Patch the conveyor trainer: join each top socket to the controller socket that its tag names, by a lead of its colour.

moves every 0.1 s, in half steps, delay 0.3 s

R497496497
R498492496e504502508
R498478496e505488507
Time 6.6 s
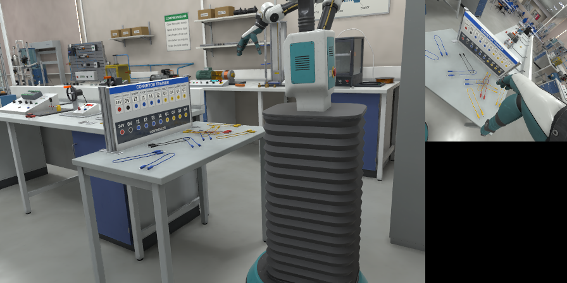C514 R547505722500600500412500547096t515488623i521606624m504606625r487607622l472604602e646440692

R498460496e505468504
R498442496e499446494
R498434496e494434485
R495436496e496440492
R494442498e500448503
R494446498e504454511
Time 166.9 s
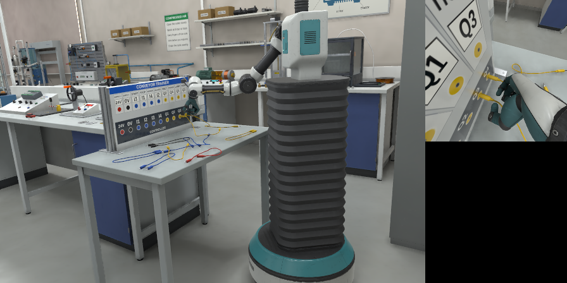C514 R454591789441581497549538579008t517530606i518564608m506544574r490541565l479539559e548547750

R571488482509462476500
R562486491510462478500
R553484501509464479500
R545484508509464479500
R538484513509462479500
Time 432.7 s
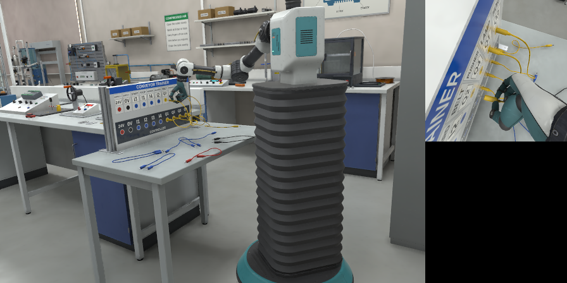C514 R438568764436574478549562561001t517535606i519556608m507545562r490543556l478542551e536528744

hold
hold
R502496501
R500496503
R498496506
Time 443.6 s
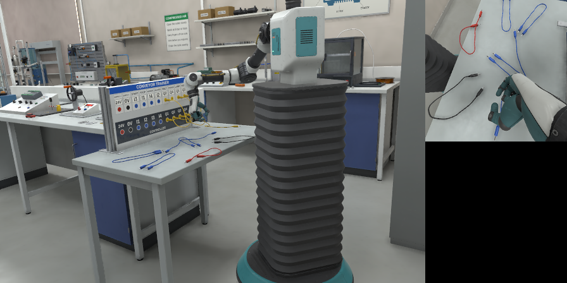C514 R486590736563577510446553435008t518531607i518563608m507544574r490540566l479539559e546531747

R517508488473466504500
R516506490475470506500
R512504492478474505500
R509504495485480503500
R507502495489488501500
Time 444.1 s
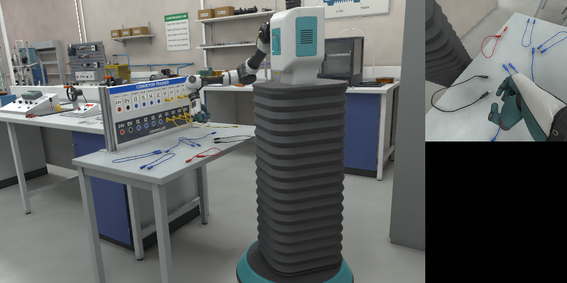C514 R489593734557581512467536413008t518531607i518563608m507544574r490540566l479539559e546533745

hold
hold
hold
B499499500
B497497500
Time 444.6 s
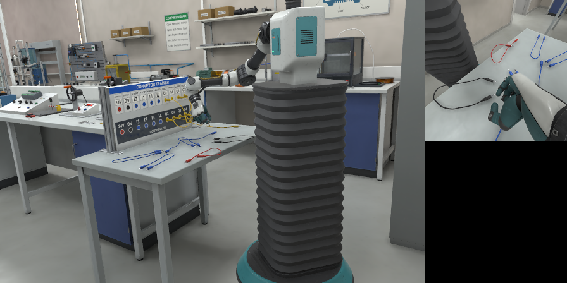C514 R491595732554584510480524405008t518531607i518563608m507544574r490540566l479539559e545534744

B494493500
B491489500
B487485500
B484481500
B481478500
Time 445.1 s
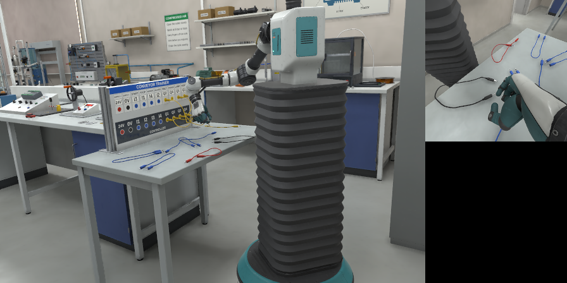C514 R492595734554584510480524405008t518531607i518563608m507544574r490540566l479539559e546534746

B479475500
B477473500
B475471500
B473470500
B471467500
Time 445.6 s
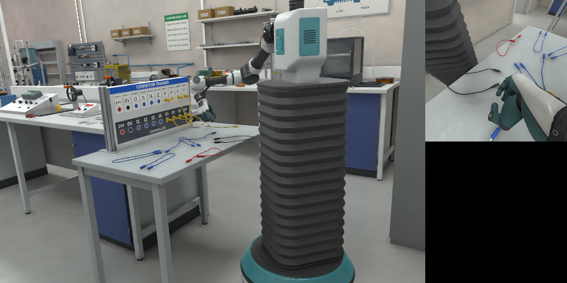C514 R498595747554584510479524405008t518531607i518563608m507544574r490540566l479539559e551534757

B471466500
B471466500
B472467500
B471467501
B472468501
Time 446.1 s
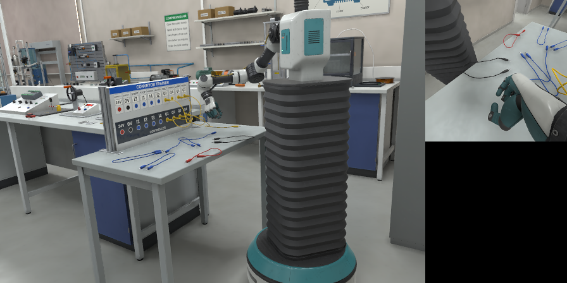C514 R508595767554584510480524405008t518531607i518563608m507544574r490540566l479539559e561534777

B473469500
B475471500
B477473500
B480476500
B482479500
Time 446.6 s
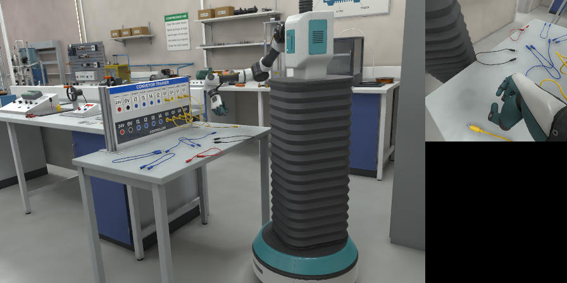C514 R518595787554584510480524405008t518531607i518563608m507544574r490540566l479539559e571534796

B485483500
B488486500
B491490500
B494493500
hold
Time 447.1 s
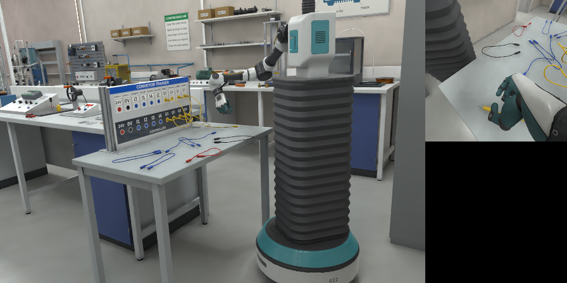C514 R524595800554584510480524405008t518531607i518563608m507544574r490540566l479539559e578534811

hold
hold
hold
hold
hold
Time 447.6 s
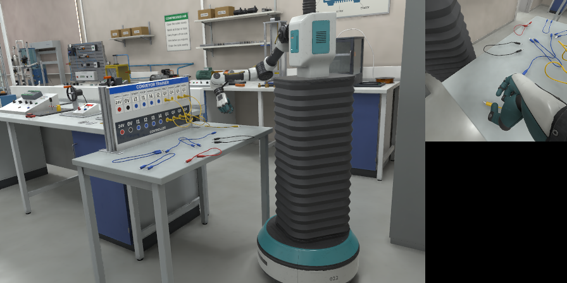C514 R526595803554584510480524405008t518531607i518563608m507544574r490540566l479539559e579534814

R496500502496502505500
R489504501491502508500
R482510503484504513500
R479518504479506516500
R485526503473506517500
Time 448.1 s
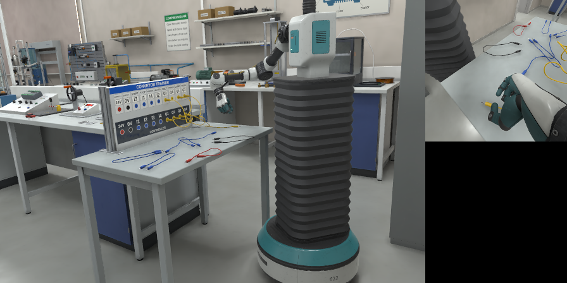C514 R525595803553585508479522405008t518531607i518563608m507544574r490540566l479539559e579534814

R493530502473504514500
R503540500477500507500
R508544499486494499500
R508538493495488493500
R506524492503486493500
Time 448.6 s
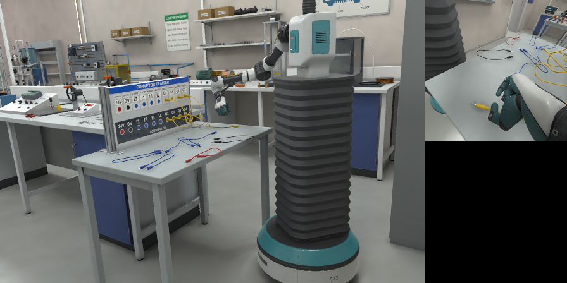C514 R521602803543590490474501403008t518531607i518563608m507544574r490540566l479539559e577534813

R503508493505490494500
R503500497
hold
hold
hold
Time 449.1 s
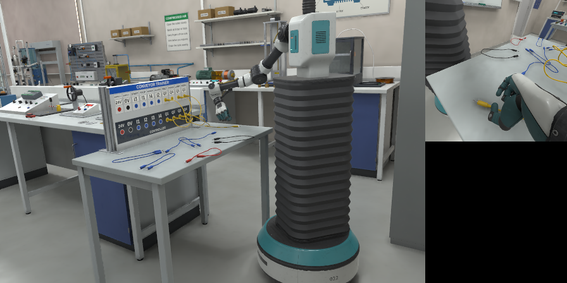C514 R522609802547587490481499402008t518531607i518563608m507544574r490540566l479539559e570538804

R511506499
R521520499
R528532500
R526538500
R521538499
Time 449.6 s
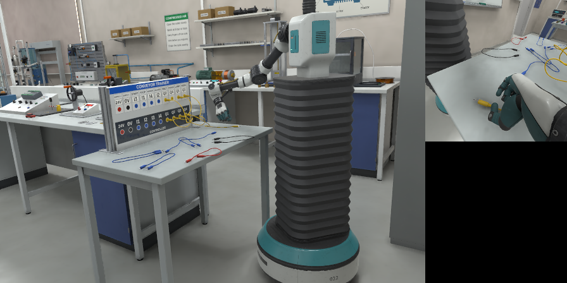C514 R523610803548587491481500402008t518531607i518563608m507544574r490540566l479539559e569539804

R517532498
R513522497
R508514496
R505506497
hold
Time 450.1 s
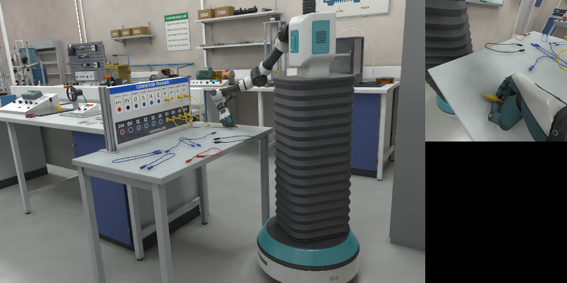C514 R528619803548587491481500402008t518531607i518563608m507544574r490540566l479539559e569541801

hold
Rt499505501i500496501
hold
Rt499504500
Rt499502500i501495500
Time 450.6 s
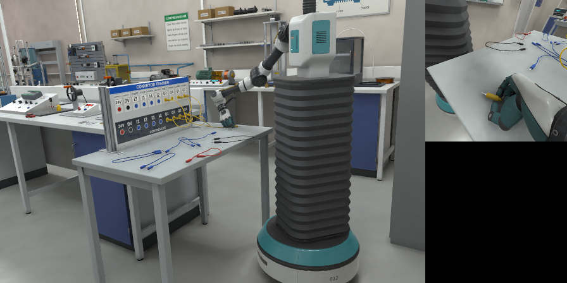C514 R528620803547588491481500402008t518531606i518563607m507544574r490540566l479539559e568541800

hold
R504502498t499498500i499500500
Rt499502498i500497498m500500499r500500499l500500499
Rt500507496i501493496m500500497r500500497l500500497
Rt501510495i502490495
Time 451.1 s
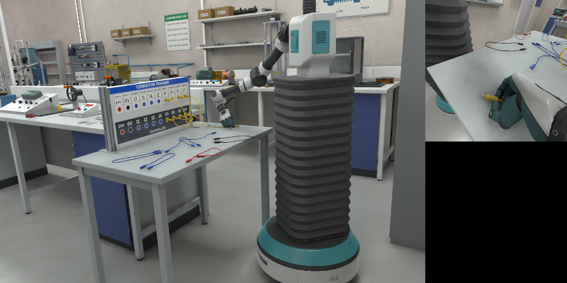C514 R528620803547588491481500402001t519535606i519558608m507544574r490540566l479539559e568541800

Rm500500497r500500497l501501497
Rt501510496i502490496m500500497r500500497l501501498
Rm500500497l501501498
Rm500500497r500500497l500500498
Rm500500497r500500497l500500498
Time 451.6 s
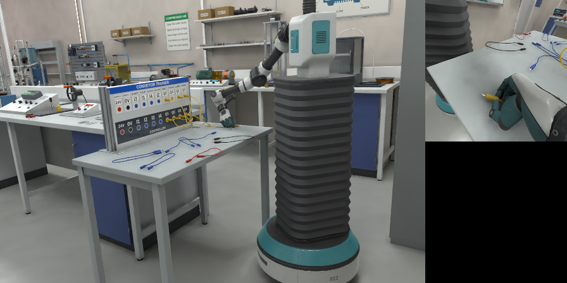C514 R528620803547588491481500402000t519536605i519557606m507544571r490540563l479540556e568541800

R505500497
Rm500500497r500501497l500501498
hold
Rm500500497
Rm500501498r499501499l500501499
R505498497
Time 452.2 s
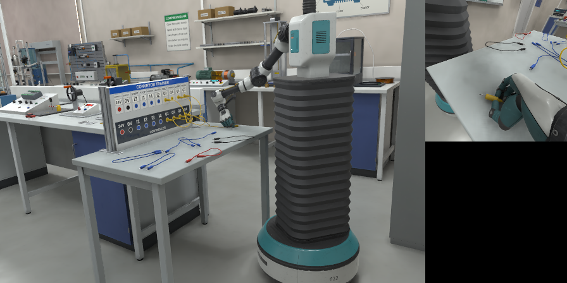C514 R528620803547588491481500402000t519536605i520557607m507544566r491541558l479541552e568541800

R505494497
R504486498r500502499
R503474497
R497460497501502498500t500507497i500493497m500500499
R491444495503508493500t500504498i500496498
R485428496504516485500
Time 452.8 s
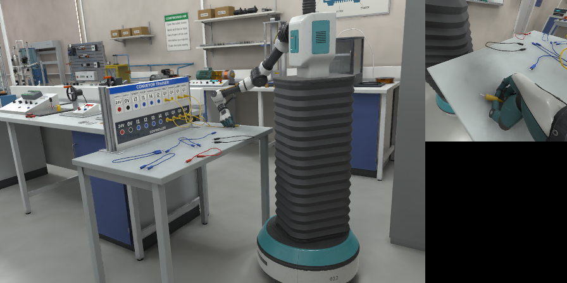C514 R528619803548587491481500402000t519536605i520557607m507545563r490543556l478542551e569541800

R480414489508524478500
R479408485511528473500
R481414479514532473500t501504498
R482426478517532475500t501505498
R485442477518534478500t501504498
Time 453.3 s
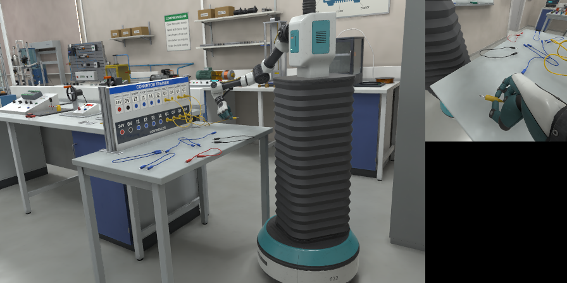C514 R525604802555583489471506405001t518535606i519557607m507545562r490543556l478542551e574538807

R485452477516534480500
R485464477516536480500
R484472475518538481500
R484480475517538483500
R484484475515540484500
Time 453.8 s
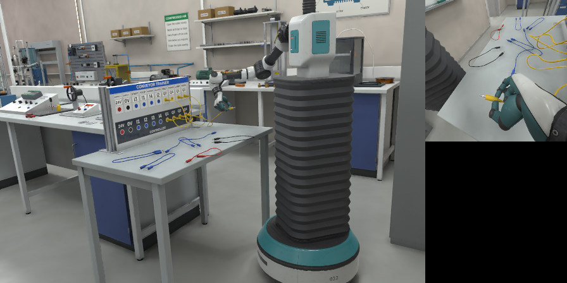C514 R521589797566573483450526418001t519535606i519557607m507545562r490543556l478542551e577532815

R482490475514540486500
R482492475516540487500
R483496476514540488500
R482498478514540488500
R482500478513540490500
